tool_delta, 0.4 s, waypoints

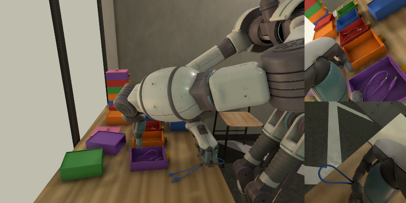R 194 477 668, 1 100 -1, 28 -1 -96, 0, tips 24 46 133, 28 65 135, 9 55 81. L -63 411 736, 0 100 0, 6 0 -100, 28, tips 24 -24 134, 24 -92 136, 9 -54 93. Base. Camera 509, -1 31 95, 100 3 0

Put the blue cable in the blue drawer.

R501491361502500500500t501504498i500497498m500500500 L500500500500500500501t500500500i500501500m500500500
